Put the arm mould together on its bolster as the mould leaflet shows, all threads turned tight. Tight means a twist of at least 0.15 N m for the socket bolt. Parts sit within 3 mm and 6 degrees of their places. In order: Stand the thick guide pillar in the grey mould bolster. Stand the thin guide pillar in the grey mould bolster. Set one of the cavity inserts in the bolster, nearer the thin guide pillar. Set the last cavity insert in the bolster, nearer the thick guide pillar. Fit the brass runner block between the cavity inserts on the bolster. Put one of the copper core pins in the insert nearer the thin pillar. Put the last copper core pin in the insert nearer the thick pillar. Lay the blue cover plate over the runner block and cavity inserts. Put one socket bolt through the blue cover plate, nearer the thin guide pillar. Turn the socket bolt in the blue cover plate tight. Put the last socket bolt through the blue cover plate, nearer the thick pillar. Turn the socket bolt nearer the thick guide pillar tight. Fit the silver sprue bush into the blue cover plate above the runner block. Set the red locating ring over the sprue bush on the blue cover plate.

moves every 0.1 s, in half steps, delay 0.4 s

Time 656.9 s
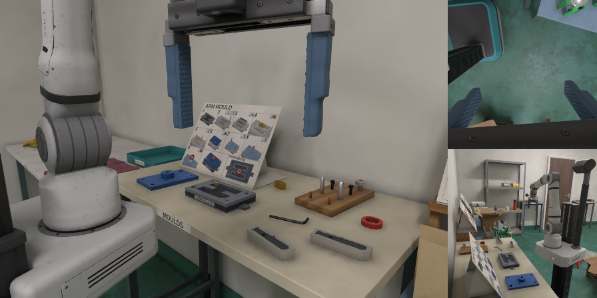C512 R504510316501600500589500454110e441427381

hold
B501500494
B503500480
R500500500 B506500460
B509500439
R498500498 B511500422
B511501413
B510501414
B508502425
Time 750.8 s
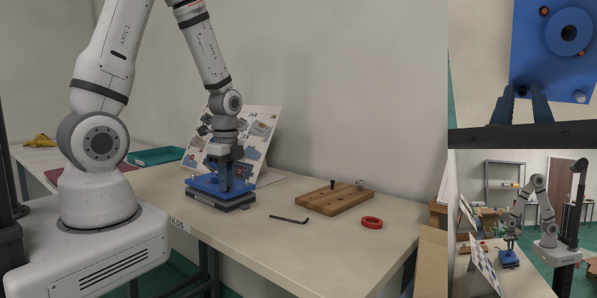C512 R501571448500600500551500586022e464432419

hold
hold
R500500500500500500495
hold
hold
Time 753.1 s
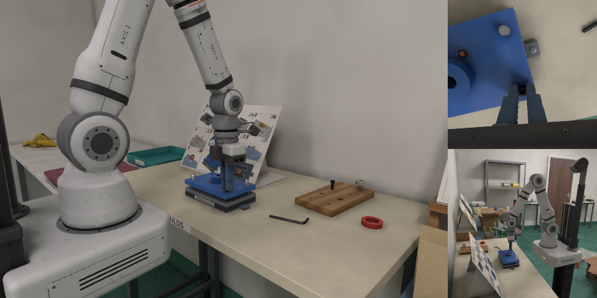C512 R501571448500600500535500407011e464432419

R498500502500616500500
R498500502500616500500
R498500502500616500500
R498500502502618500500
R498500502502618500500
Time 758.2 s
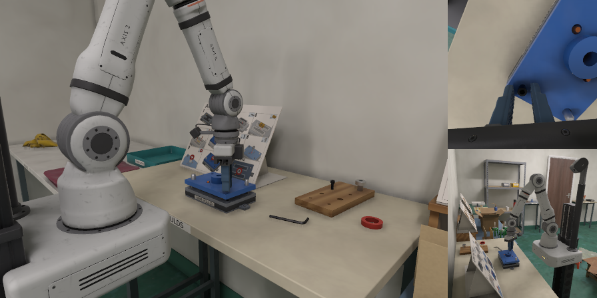C512 R501571448500600500518500598021e464432419

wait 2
R500500500500544500500
R500500500500590500500
R500500500500616500500
R500500500500616500500
R500500500500616500500
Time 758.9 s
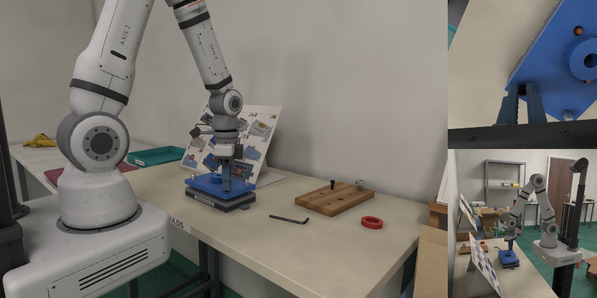C512 R501571448500600500526500597011e464432419

R500500500500616500500
R500500500500616498500
R500500500500616498500
R500500500500618500500
R498500500500618500500
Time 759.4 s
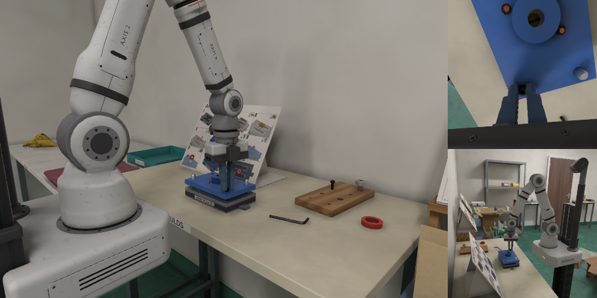C512 R501571448500600500595500531011e464432419

R498500500500616500500
R498500500500616500500
R498500500500616500500
R498500500500618500500
R498500500500618500500
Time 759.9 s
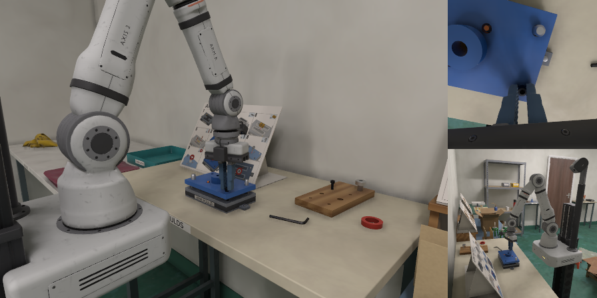C512 R501571448500600500577500436011e464432419

R498500500500616500500
R498500500500616500500
R498500500500616500500
R498500502500618500500
R498500502500618498500
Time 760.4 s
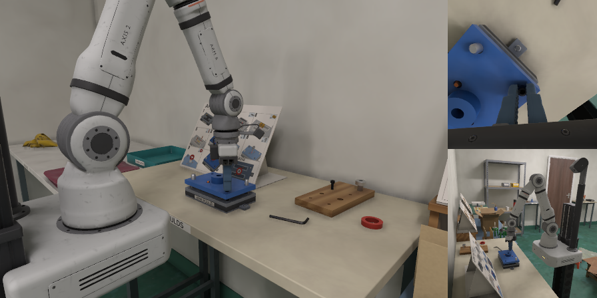C512 R501571448500600500487500401011e464432419

R498500502500616498500
R498500502500616500500
R498500502502616500500
R498500502502618500500
R498500502500616500500
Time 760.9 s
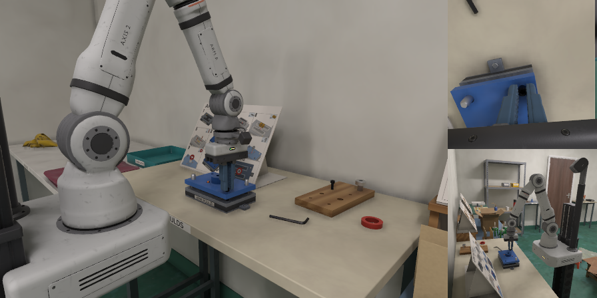C512 R501571448500600499409500458011e464432419

R500500502500610500500
R500500502500572500500
hold
hold
R500500502500500500500
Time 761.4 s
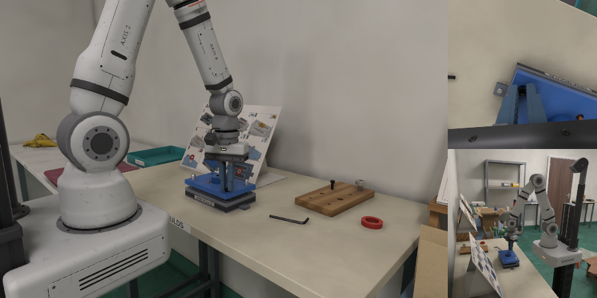C512 R501571448500600500415500553011e464432419

hold
hold
R500500502500500500511
hold
hold
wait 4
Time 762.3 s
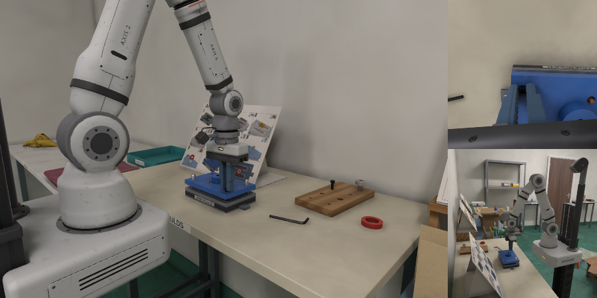C512 R501571448500600500424500565011e464432420

hold
R500500500500474500500
R500500500502428500500
R500500500502390500500
R500498498500376500500
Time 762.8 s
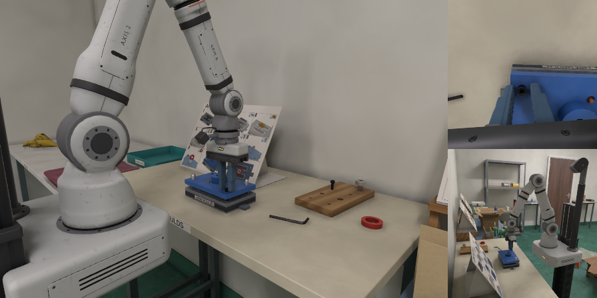C512 R501571448500600500424500565022e464432420

R500498500500376500500
R500500500500376500500
R500500500500376500500
R500500500500374500500
R500500500500374500500
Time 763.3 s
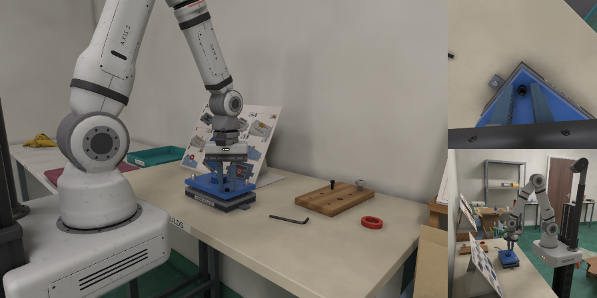C512 R501571448500600500400500496022e464432419

R500500500500376500500
R500500500500376502500
R500500500500376502500
R500500500500376500500
R500500500500376500500
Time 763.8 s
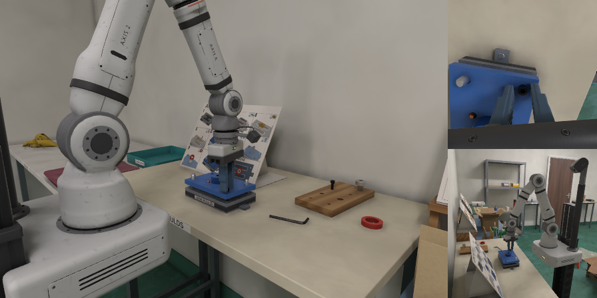C512 R501571448500600500466500406022e464432419

R498498500500374500500
R500500500500374500500
R500500500500376500500
R500500500500376500500
R500498500500376500500
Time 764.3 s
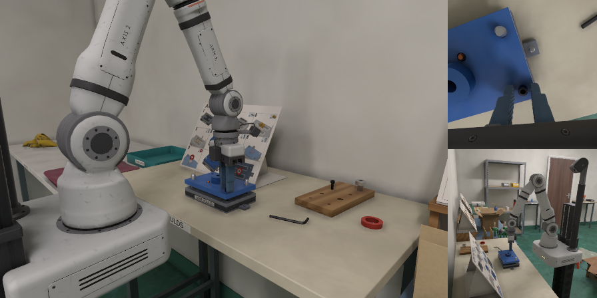C512 R501571448500600500566500425022e464432419

R500500500500376500500
R500500498500376500500
R500500500500374500500
R500498500500374500500
R500500500500376500500
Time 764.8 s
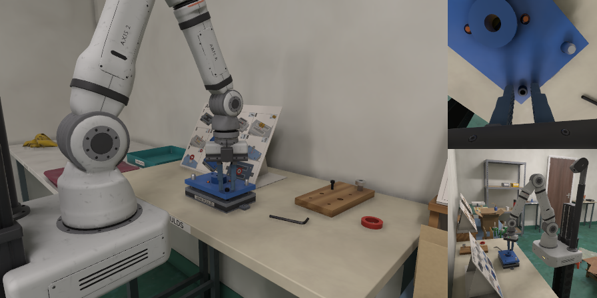C512 R501571448500600500597500522022e464432419

R500500500500398500500
R500500500500436500500
R500500500500470500486
R500500500500490500500
hold
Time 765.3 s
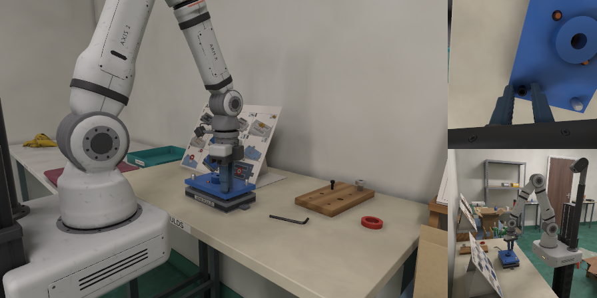C512 R501571448500600500531500595022e464432419

hold
hold
hold
hold
hold
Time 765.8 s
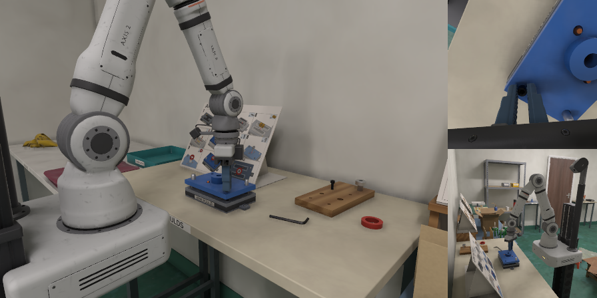C512 R501572448500600500517500598011e464432420

R500498500500544500492
R500498500500590500500
R500498500500614500500
R500498500500616500500
R500498500500616498500
R500498500500616498500
R500498500500616500500
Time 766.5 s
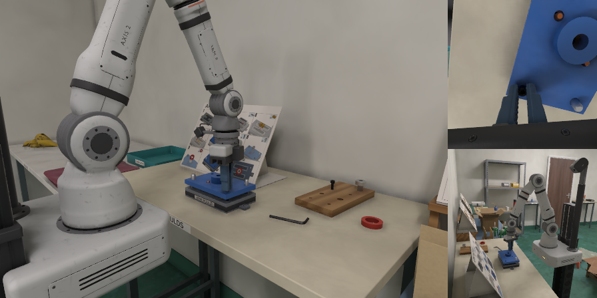C512 R501572448500600500561500579011e464432419

R500498500500616500500
R498498500500618500500
R498498500500618500500
R498498500500616500500
R498498500500616500500
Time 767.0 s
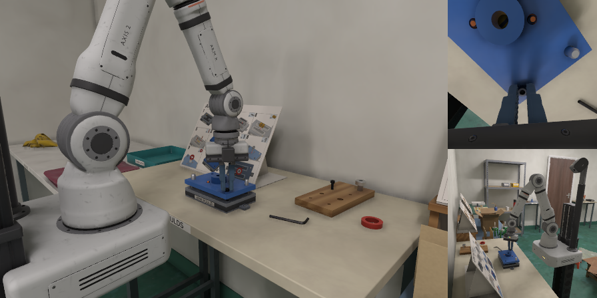C512 R501572448500600500600500491011e464432420

R498498500500616500500
R498498500500616500500
R498498500500616500500
R498498500500618500500
R498498500500618500500
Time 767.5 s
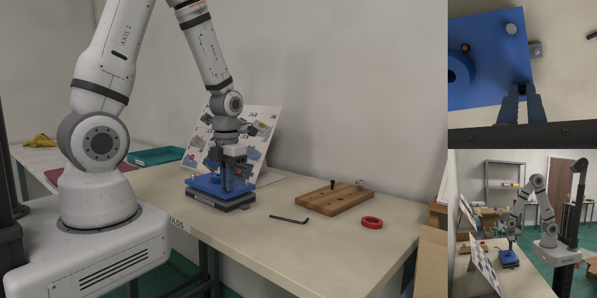C512 R501572448500600500554500416011e464432420

R498498500500616498500
R498498502500616498500
R498498502500616500500
R498498502500618500500
R498498502500618500500
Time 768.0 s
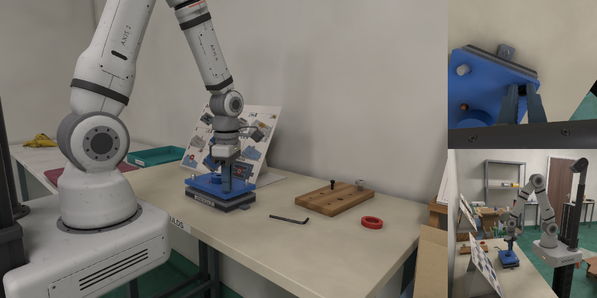C512 R501572448500600500449500414011e464432420

R498500502500616500500
R498500502502616500500
R498498502502616500500
R500498502500610498500
R500498502500572500500
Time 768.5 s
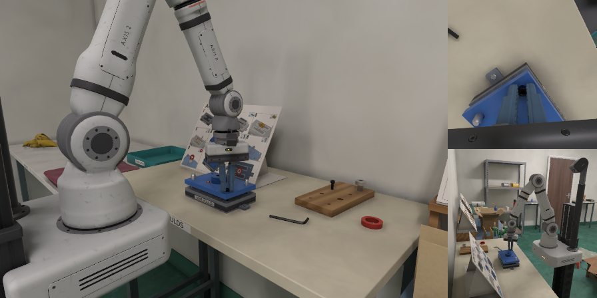C512 R501572448500600499400500498011e464432420

R500498502500530500500
hold
hold
R500498502500500500511
hold
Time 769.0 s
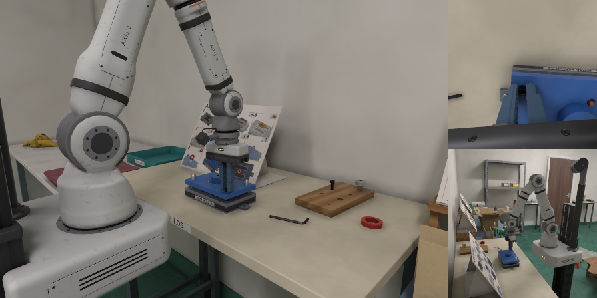C512 R501572448500600500423500564011e464432420

hold
hold
R500500498500492500500
R500500498500454500500
R498500500500410500500
R498500500500386500500
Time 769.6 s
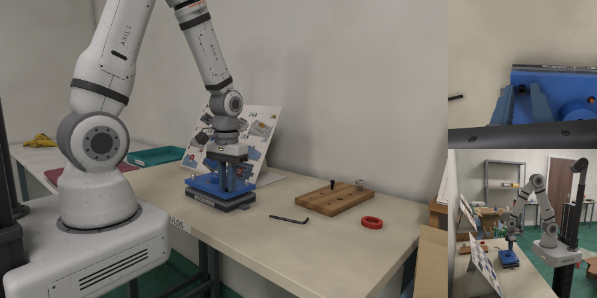C512 R501572448500600500424500565022e464432420

R500500500500382500500
R502500500500382502500
R500500500500380502500
R500500500500380500500
R500500500500380500500
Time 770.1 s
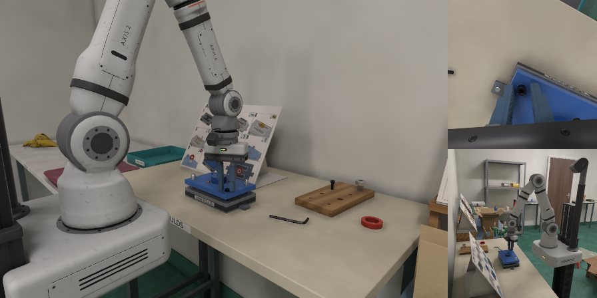C512 R501572448500600500401500510022e464432420

R500498500500380500500
R500500500500382502500
R500500500500382502500
R500500500500380502500
R500500500500380500500
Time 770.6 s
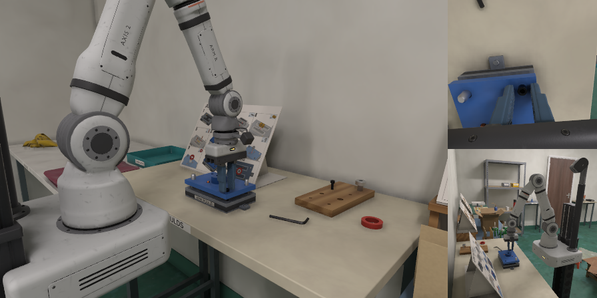C512 R501572448500600500440500420022e464432420

R500500500500380500500
R500500500500382500500
R500498500500382500500
R500498500500380500500
R500500500500380500500
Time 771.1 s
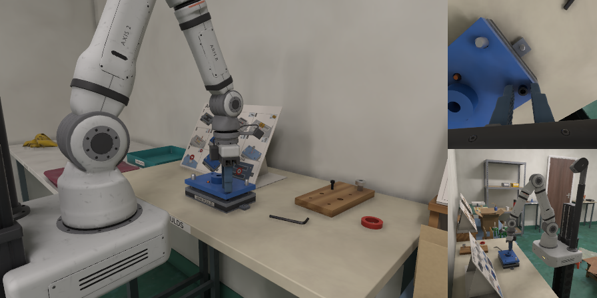C512 R501572448500600500538500407022e464432420

R500500500500380500500
R500500500500388500500
R500498500500420500500
R500500500500456500486
R500500500500482500500
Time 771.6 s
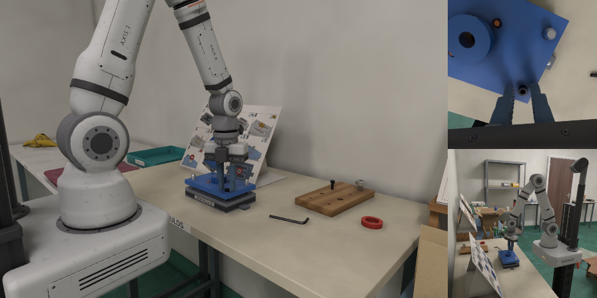C512 R501572448500600500597500475022e464432420

hold
hold
hold
R500500500500500500495
hold
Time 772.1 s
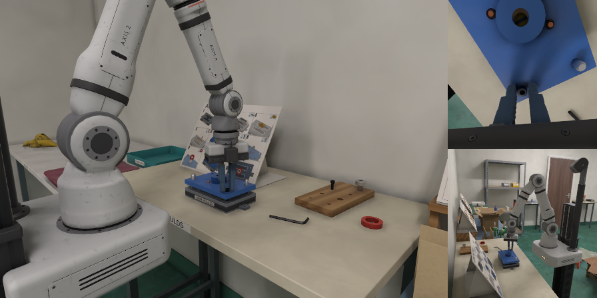C512 R501572448500600500594500534011e464432420

hold
R500500498500544500500
R500500498500588500500
R500500498500614500500
R498500498500616500500
R498500498500616500500
R498500500500614500500
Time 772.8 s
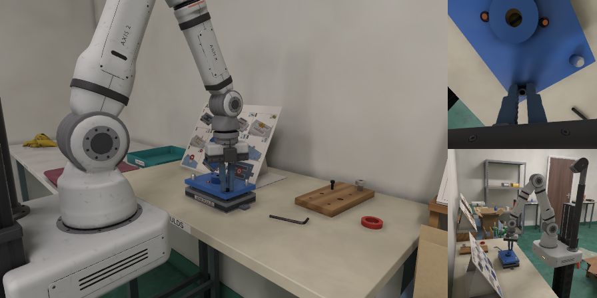C512 R501572448500600500600500507011e464432420

R498500500500614500500
R498500500500614500500
R498500500500616500500
R498500500500616500500
R498500500500616500500
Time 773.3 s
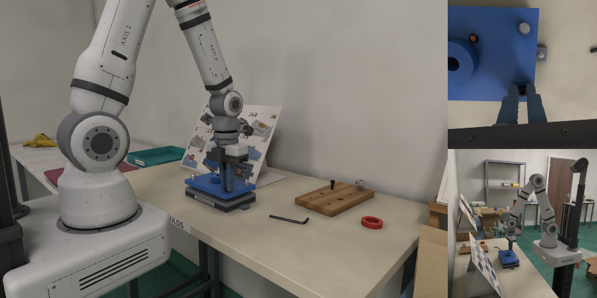C512 R501572448500600500569500427011e464432420

R496500500500614500500
R498500502500614500500
R498500502500616500500
R498500502500616500500
R498500502500616500500
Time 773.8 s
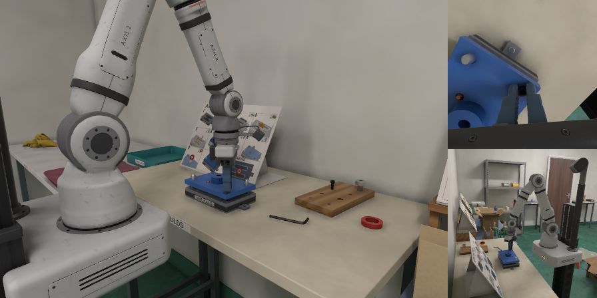C512 R501572448500600500467500405011e464432420

R498500502500614500500
R498500502502608500500
R498500502502572500500
hold
R500500502500506500500
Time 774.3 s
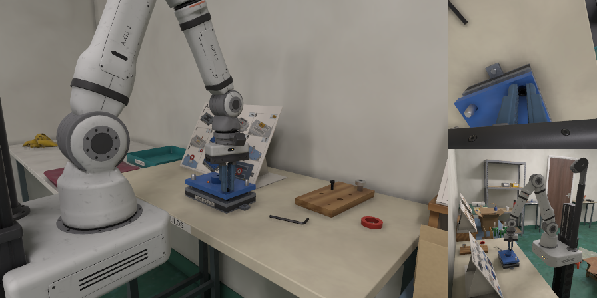C512 R501572448500600499403500475011e465432420

hold
hold
hold
R500500502500500500513
hold
hold
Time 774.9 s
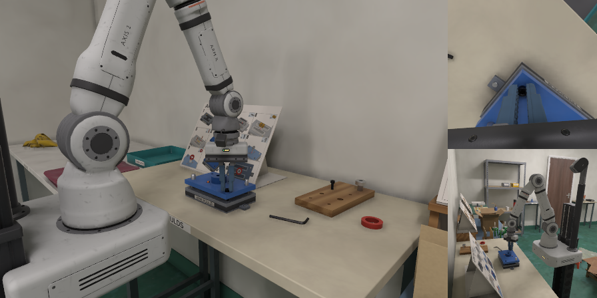C512 R501572448500600500400500507011e465432420

hold
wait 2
R502490502
R506472502
R526462507500488500500
R552466513500466500500
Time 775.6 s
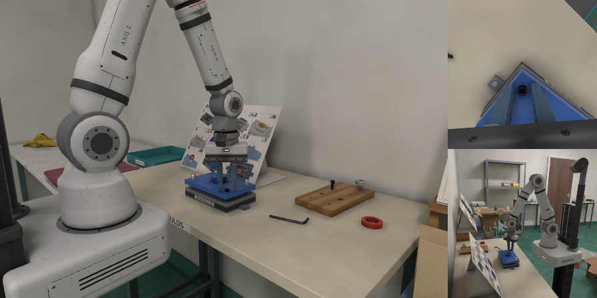C512 R501572448500600500400500507024e465432420

R575478522500442500503
R585490526500426500500
R587496526500418500500
R587500526500416500500
R587500526500414500503
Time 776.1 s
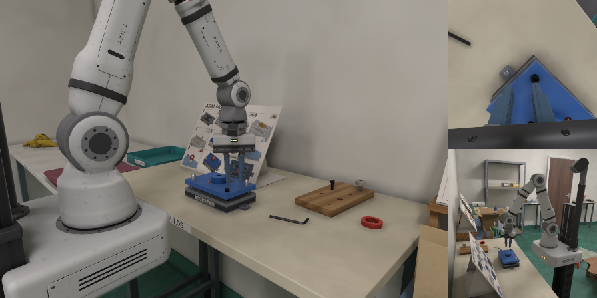C512 R510565451500600500401500486025e465432418

R585500524500414500500
R585498524500414500500
R585500524500414500500
R587500526500416498503
R587500526500416498500
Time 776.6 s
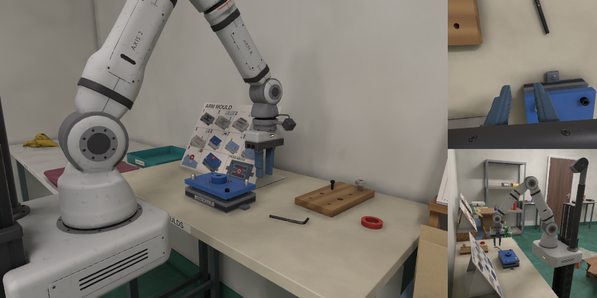C512 R530565457500600500430500429030e475437422

R585500526500414500500
R585500524500414500500
R587500524500414500503
R587500524500414500500
R585502526500416500500
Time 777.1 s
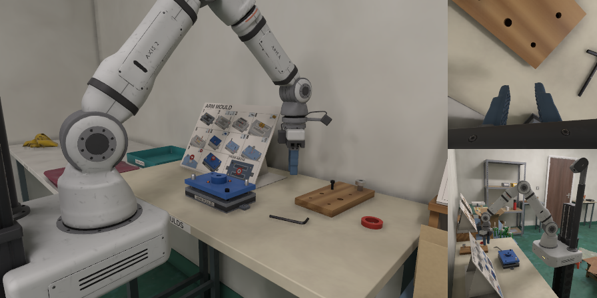C512 R554565464500600500504500400033e490448428

R583508524500420500500
R572516520500438500500
R552528515502466498500
R530528509
R512516504
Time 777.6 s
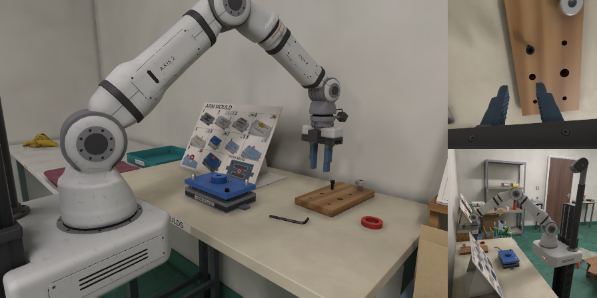C512 R573565470499600500564500423036e501458432

hold
hold
hold
R500510500500500500494
R498520500500500500490
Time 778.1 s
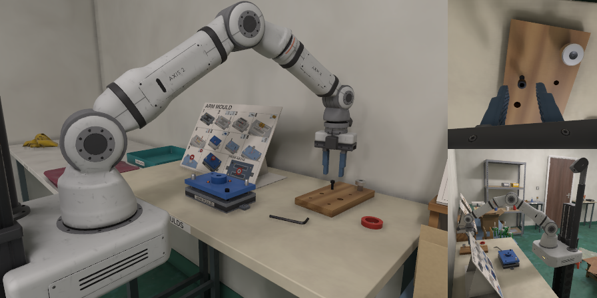C512 R583570473500600500579500439036e509469435

R498526500
R500522500
R500514498
hold
hold
R498500500500500500482
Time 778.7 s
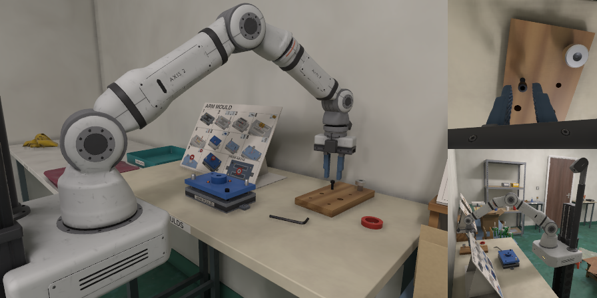C512 R583574473500600500579500439026e510470435

hold
R500500500
hold
hold
hold
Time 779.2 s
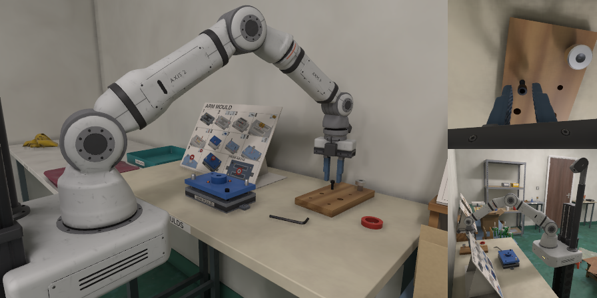C512 R583575473500600500579500439024e510471435

hold
R500500500500500500490
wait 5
R500478500
R498452500
R494420498
R482404496500496500500
R452416491498470502500
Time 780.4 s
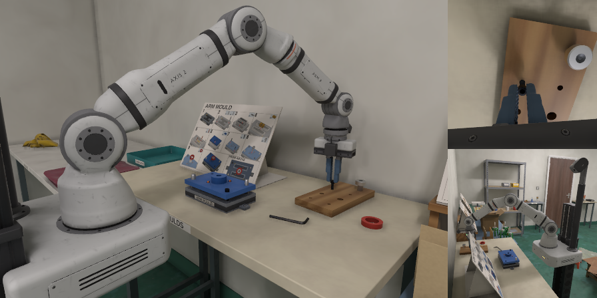C512 R583574473500600500579500439011e510470435

R420442484498442502500
R401470479500416500500
R393488477500402500500
R389498477500394502500
R388500481498392502500
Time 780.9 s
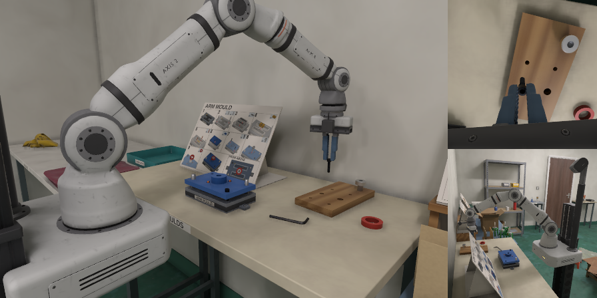C512 R574556471500600500589500455011e500457431

R388500489500392502500
R388500499500392502500
R390500509500394502500
R391498519500394502500
R391498531500392502500
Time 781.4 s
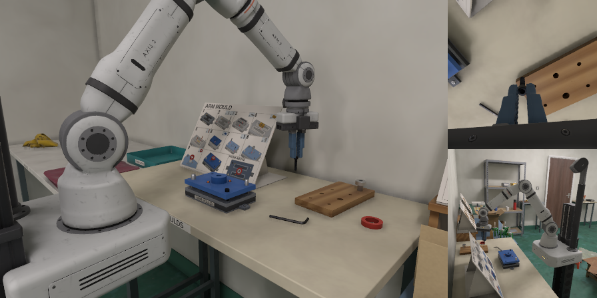C512 R547554466500600500591500542011e482441426

R395500541500392500500
R401500551500394500500
R404500558500394502500
R406500562500394502500
R408504562500396502500
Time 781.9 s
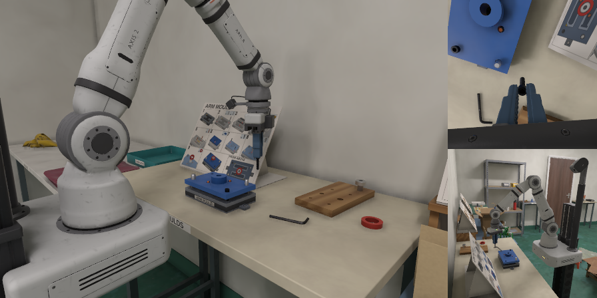C512 R519554472500600500521500598011e466434425

R419512556500412502500
R431522548500434502500
R455534533500462502500
R476540517
R492530506
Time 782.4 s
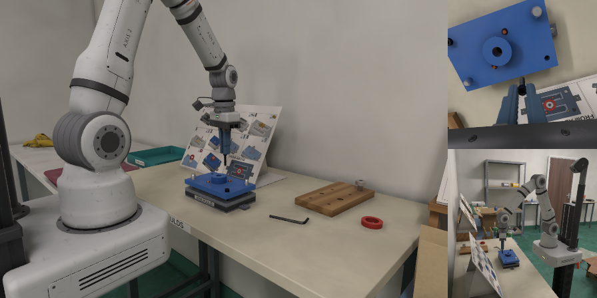C512 R498554485500600499443501582011e459433428

hold
hold
hold
hold
R498502500
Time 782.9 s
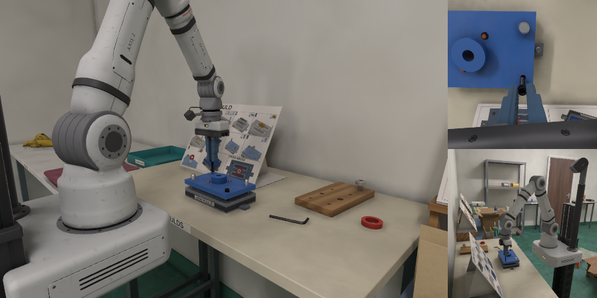C512 R490562491500600499426500567011e458436435

R498506500502500498500
R498510500
R500510500
R500510500
R500510500
R500510498
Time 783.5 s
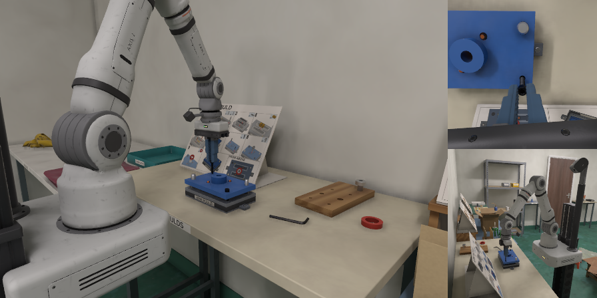C512 R489563491501600500426500567011e458436436

R500510498
R500512500
R500512500
R500512500
R500510500
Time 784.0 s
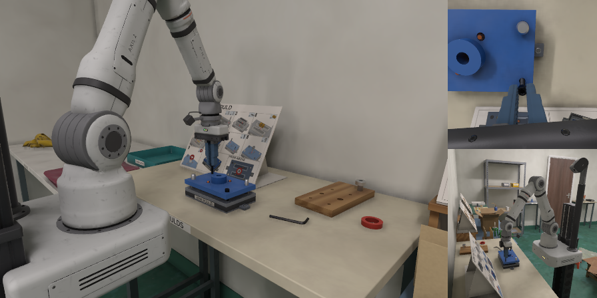C512 R489565491501600500426500567011e458436437

R498510500
R498510500
R500510500
R500510500
R500510500
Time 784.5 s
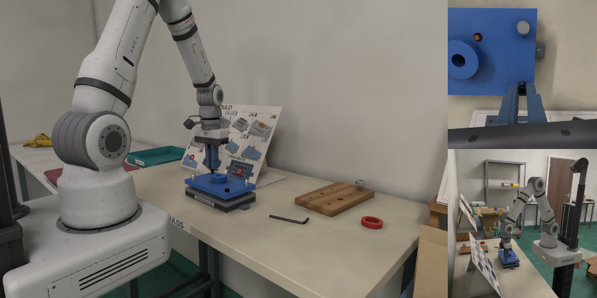C512 R489569491501600500426500567011e460438439

hold
hold
R498502500500546500500
R498502500502594500500
R498504500502620500500
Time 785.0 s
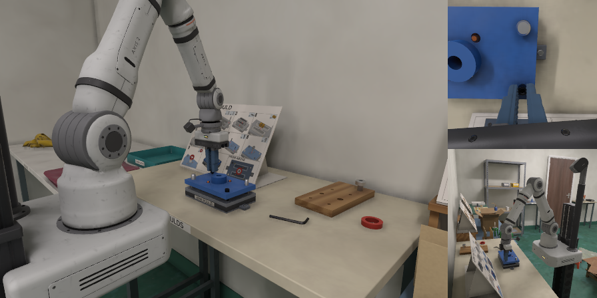C512 R489571491501600500426500567011e460439440

R498504502502622500500
R498502502500622502500
R498502502502622502500
R498502502502622500500
R498502502502622500500
